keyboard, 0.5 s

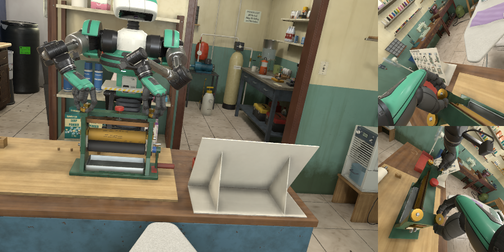R -347 353 1149, -1 100 -1, 97 1 -22, 24, tips 16 28 124, 24 66 125, 6 66 125, -10 43 56, -22 42 51. L -98 352 1178, 0 100 0, -85 0 52, 24, tips 15 -27 125, 24 -65 126, 7 -67 126, -10 -42 57, -22 -41 51. Base. Camera 630, 4 31 95, 99 -12 0

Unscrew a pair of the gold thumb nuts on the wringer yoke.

R> d1 r1 e53 z14 thumb -1 -8 0 index -1 8 0 middle 0 5 0 ring 1 -1 6 little 0 -2 5 L> r1 e53 z14 thumb 0 7 0 index 0 -7 0 middle 0 -6 0 ring 0 2 4 little 1 2 5
